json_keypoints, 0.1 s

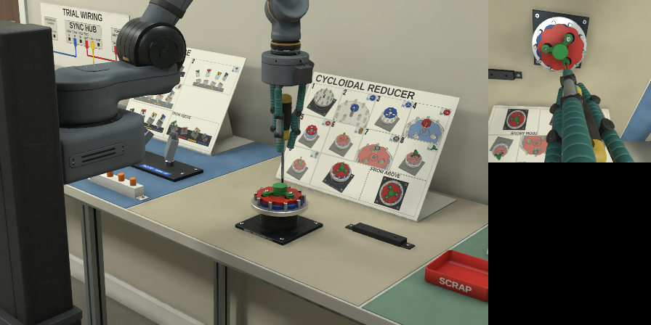R 516 -90 185, 0 0 -100, -77 64 0, 26. Base. Camera -650 -1079 655, 69 65 -32, 69 -72 1
{"arm": {"points": [515.7, -89.4, 305.1, 533.2, -104.4, 185.1, 498.2, -75.0, 185.1]}, "base": [0.0, 0.0, 0.000]}

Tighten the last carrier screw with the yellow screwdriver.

{"arm": {"points": [516.6, -91.6, 304.6, 521.6, -101.5, 184.7, 512.4, -83.7, 184.5]}, "base": [0.0, 0.1, 0.000]}
